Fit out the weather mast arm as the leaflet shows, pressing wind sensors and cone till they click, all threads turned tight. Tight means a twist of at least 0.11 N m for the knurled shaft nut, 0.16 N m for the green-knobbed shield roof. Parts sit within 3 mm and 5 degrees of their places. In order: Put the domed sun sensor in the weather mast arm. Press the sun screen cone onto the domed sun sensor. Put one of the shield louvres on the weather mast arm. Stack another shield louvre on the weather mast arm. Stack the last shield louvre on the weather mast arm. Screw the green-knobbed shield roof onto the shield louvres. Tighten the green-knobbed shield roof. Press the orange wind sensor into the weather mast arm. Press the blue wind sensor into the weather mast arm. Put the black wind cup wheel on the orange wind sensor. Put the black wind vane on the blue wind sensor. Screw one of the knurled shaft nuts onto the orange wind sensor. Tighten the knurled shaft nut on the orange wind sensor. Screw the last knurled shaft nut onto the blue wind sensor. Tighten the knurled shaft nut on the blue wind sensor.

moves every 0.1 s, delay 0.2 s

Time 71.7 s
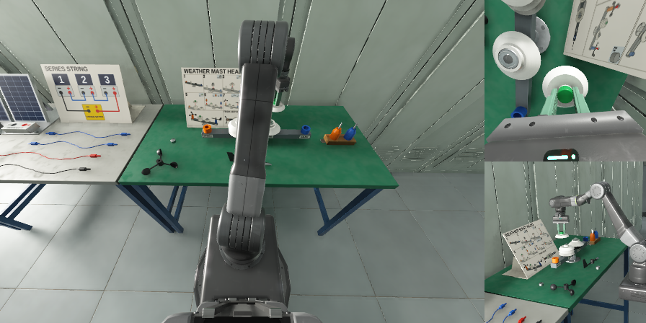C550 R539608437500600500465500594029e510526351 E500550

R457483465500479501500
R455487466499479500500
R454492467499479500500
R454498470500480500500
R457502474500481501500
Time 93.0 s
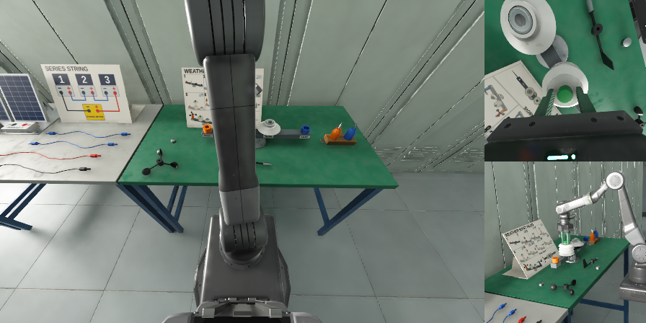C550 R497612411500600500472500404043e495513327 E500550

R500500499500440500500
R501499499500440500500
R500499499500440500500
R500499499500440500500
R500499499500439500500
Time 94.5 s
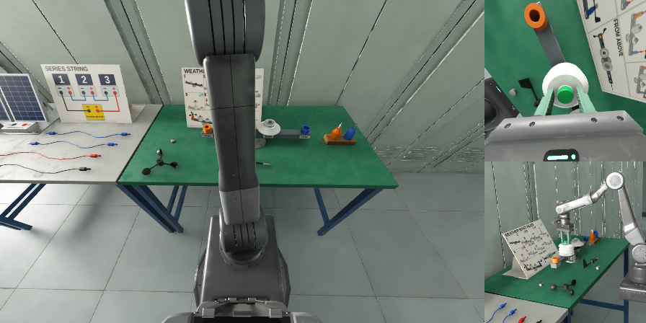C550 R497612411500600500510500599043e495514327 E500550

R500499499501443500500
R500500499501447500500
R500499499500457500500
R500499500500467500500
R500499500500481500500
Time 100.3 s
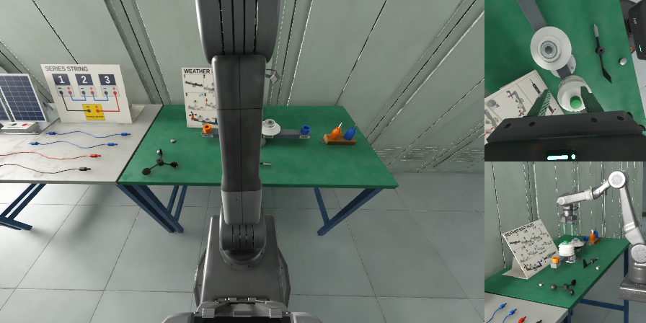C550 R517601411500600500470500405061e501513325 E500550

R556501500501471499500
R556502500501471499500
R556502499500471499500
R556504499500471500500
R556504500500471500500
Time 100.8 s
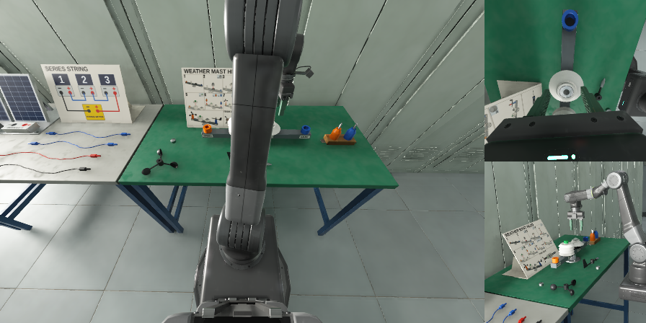C550 R547602411500600500523500403061e511515331 E500550

R555505500500471499500
R555505499500471499500
R555506499501471499500
R555506499501471500500
R555507499500471500500
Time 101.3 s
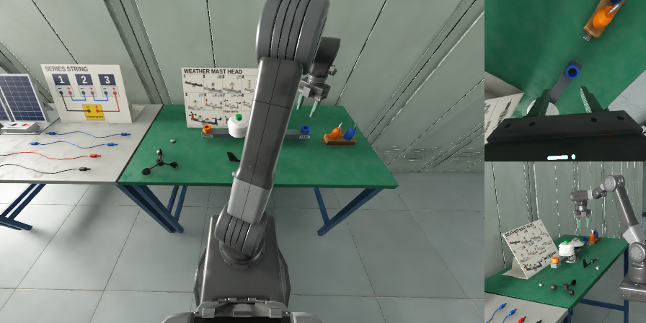C550 R577605411500600500569500428061e525521339 E500550

R555508500500471499500
R553509499500471499500
R551509499501472499500
R546509499501475499500
R537509499500480499500
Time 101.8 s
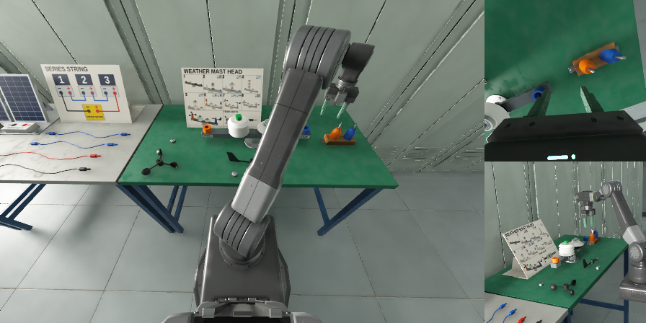C550 R609610411499600500598501478061e541533348 E500550

R526509499500485499500
R515508500500490500500
R507505500500494500500
R502502499
hold
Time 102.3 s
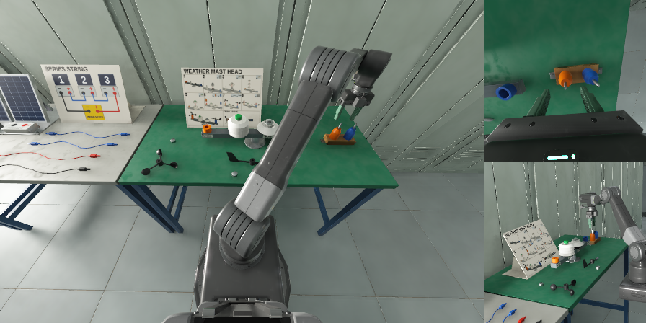C550 R619614412499600500600501499061e550541352 E500550

hold
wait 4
R498498499
hold
hold
hold
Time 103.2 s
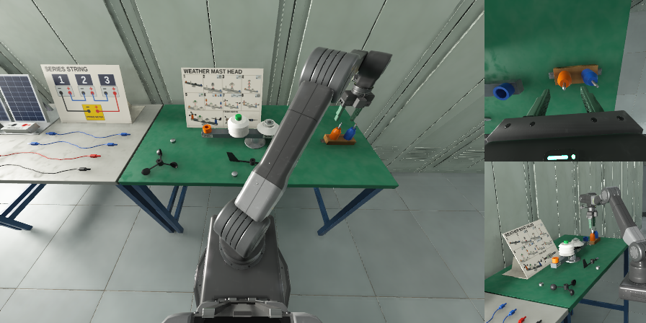C550 R619614411500600500600500499061e550541352 E500550

R499503499
R498508499
R498517499
R498524499
R499530499
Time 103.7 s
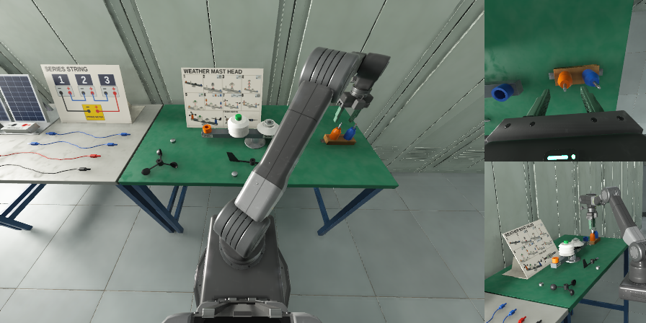C550 R619620411500600500600500499061e550541352 E500550

R499532499
R499530498
R499524499
R499515499
R499509499
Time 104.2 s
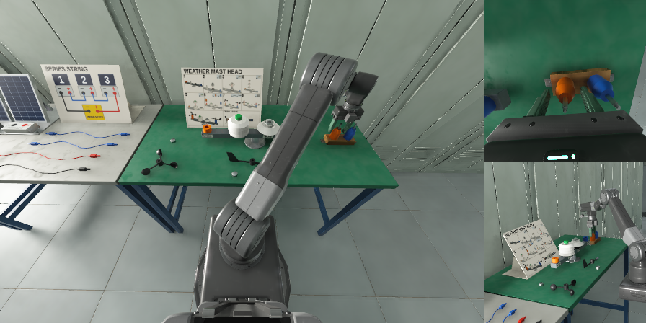C550 R619634411500600500600500499061e552545355 E500550

hold
R499500499
R499499499
hold
R499499499500500500460
R499499499500500500460
R499499499501500500460
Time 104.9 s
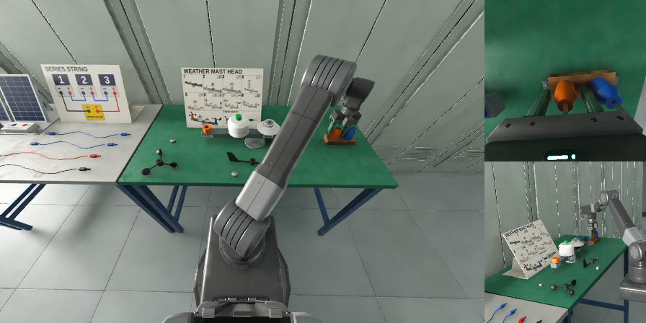C550 R619637411500600500600500499061e553546355 E500550

R499499499501500500460
R499498499500500500461
hold
hold
hold
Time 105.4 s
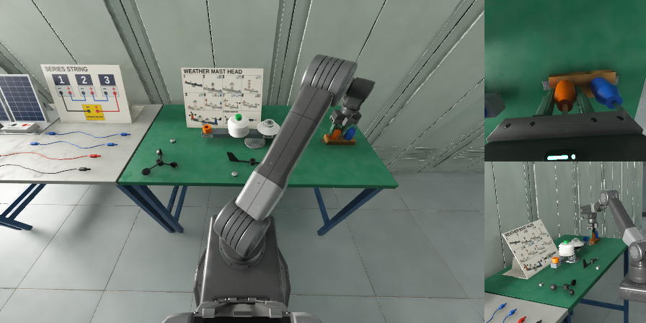C550 R619637411499600500600501499039e553546355 E500550

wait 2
R499494499
R499488499
R499479499
R496471499
R485467499
R473467499
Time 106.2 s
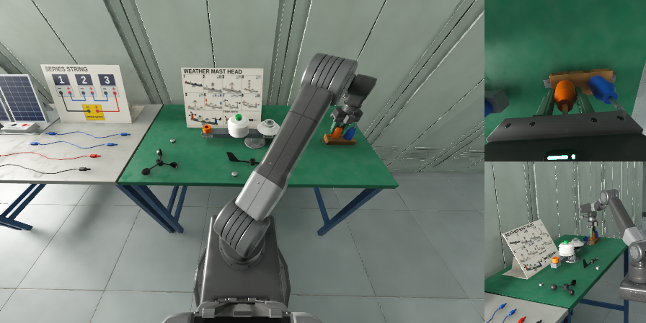C550 R618629411500600500600500499039e551543353 E500550

R462468500
R455470500
R451473499
R450475498
R449476499500500500500
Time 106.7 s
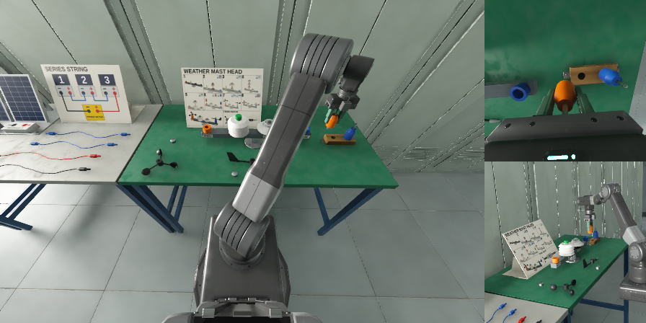C550 R601615411500600500600500499039e537530346 E500550

R449477499
R448479499
R448480499
R447481499
R447482499
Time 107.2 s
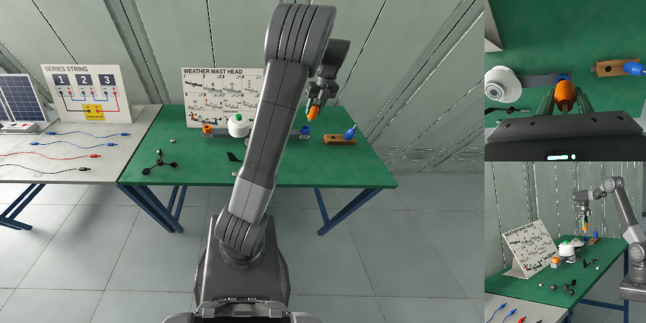C550 R572602411500600500600500499039e521520337 E500550

R446484499
R446485499
R446485499
R447486499
R446488499
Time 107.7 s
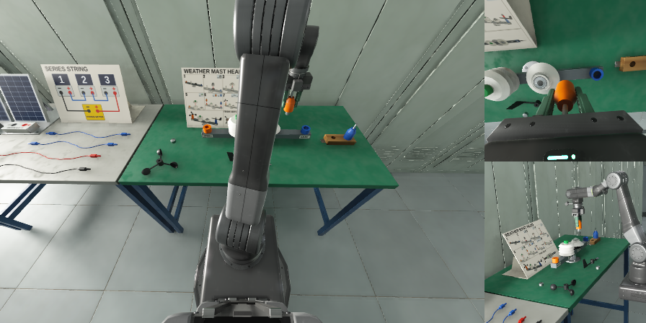C550 R546595411500600500600500499039e509514328 E500550

R446489499
R445490499
R445492499
R445494499
R446495499
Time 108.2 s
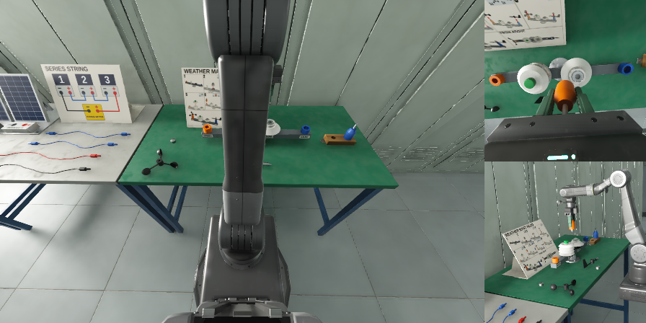C550 R517589411500600500600500499039e500511321 E500550

R446497499
R446500499
R445504499
R446508499
R448513499
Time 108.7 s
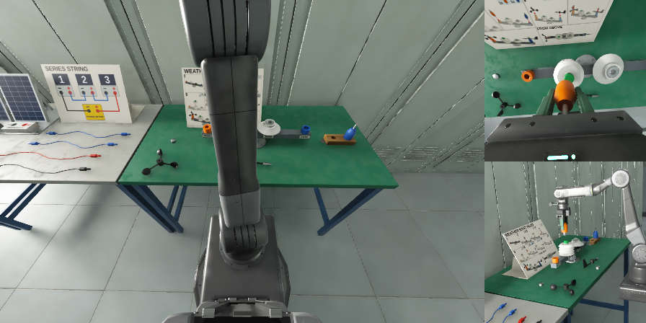C550 R488588411500600500600500499039e493511320 E500550

R451519500
R459528500
R468533499
R480532499
R490527499
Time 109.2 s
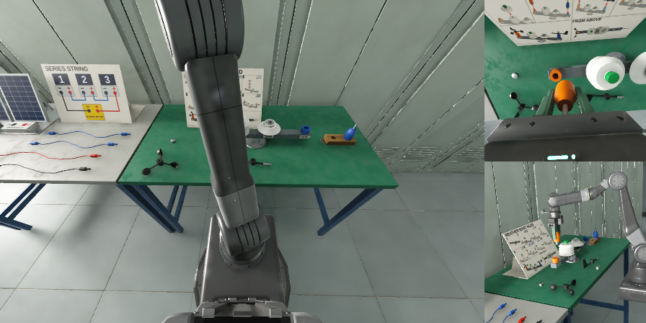C550 R463599411500600500600500499039e484514326 E500550

R497519499
R499512499500500500500
R500505499
hold
hold
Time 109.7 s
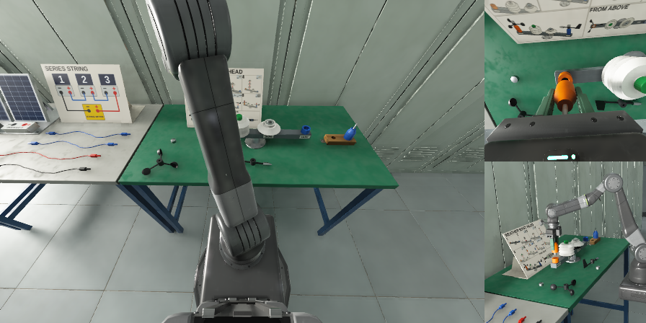C550 R458611411500600500600500499039e482516329 E500550

hold
hold
R502499499
R503499499
hold
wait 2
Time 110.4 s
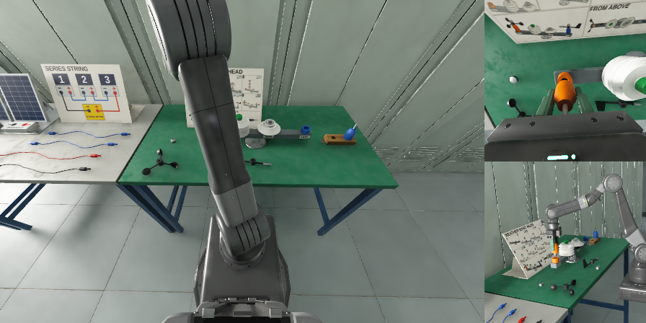C550 R459611411500600500600500499039e482516329 E500550

R500503500
R499507500
R499509500
R500508499
R501508499
R501508499
